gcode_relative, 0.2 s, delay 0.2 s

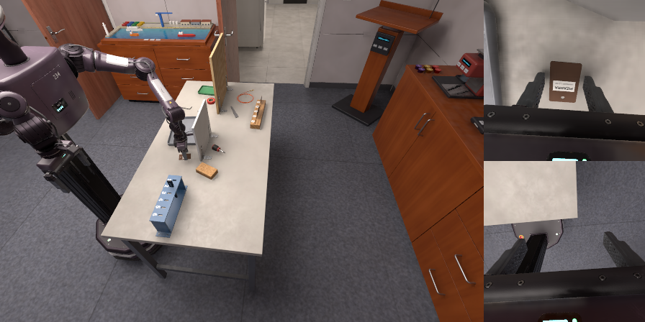R 326 -301 390, 0 0 -100, 0 -100 0, 110. L 501 171 20, 0 -1 -100, 25 -97 1, 55. Base. Camera 988 -718 1006, -11 66 -75, 99 13 -4

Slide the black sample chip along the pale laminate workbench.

T2 G91 G1 X0.1 Y-0.4 Z-3.6
